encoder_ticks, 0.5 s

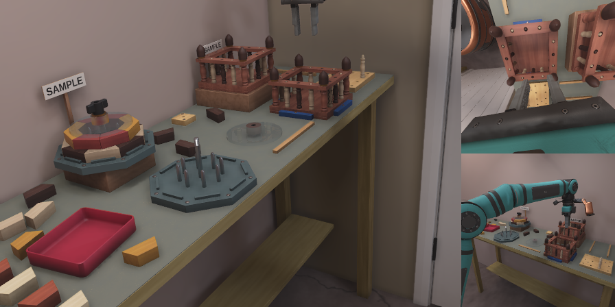R joints 1 14 72 -3 92 64, 805 -30 1061, 2 -6 -100, 91 42 0, 36. Camera -127 950 1324, 73 -55 -41, -63 -77 -9
2064,2212,2862,2012,3099,2775,36

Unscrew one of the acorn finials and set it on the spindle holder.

2061,2300,2768,1941,3199,3481,36
